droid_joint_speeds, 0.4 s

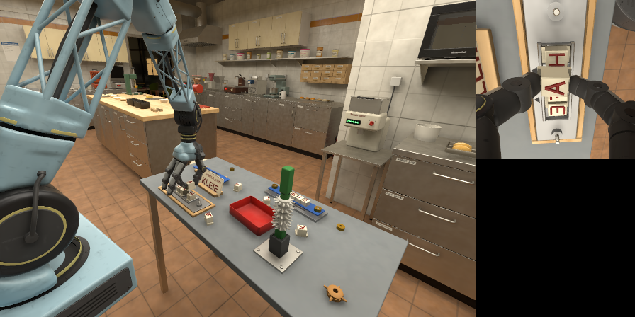R joints 0 25 19 121 -13 39 -137, 564 152 890, -6 -2 -100, -97 25 5, 25, tips 0 -26 175, 30 100 175, 0 22 178, -30 95 176. Torso joints 440. Camera 30 -464 1313, 76 53 -37, 58 -81 2

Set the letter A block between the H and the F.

[-0.05, 0.04, 0.01, 0.00, -0.05, -0.03, -0.01, 0.93, 0.000, 0.000, 0.000, 0.000, 0.000, 0.000, 0.000, 0.000, 0.000, 0.000, 0.000, 0.000, 0.000]
